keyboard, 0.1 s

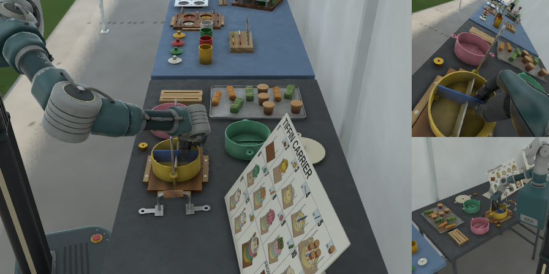R -74 802 1060, -19 98 7, 15 -4 99, 0, tips 15 40 124, 23 52 126, 7 54 125, -10 43 56, -22 42 51. Base. Camera 867, -1 58 82, 100 1 0

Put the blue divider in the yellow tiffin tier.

> f2
